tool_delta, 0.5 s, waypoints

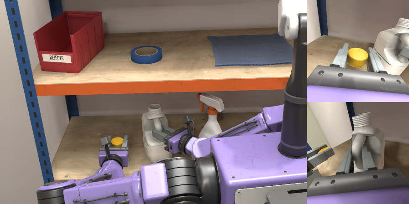R -28 834 1324, -69 6 73, 73 1 69, 25. L -172 848 1301, 5 -1 100, 100 0 -5, 47. Camera 1807, -3 47 88, 100 6 0

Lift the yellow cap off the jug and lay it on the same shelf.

R501500499500501499494 L415484490499500500490
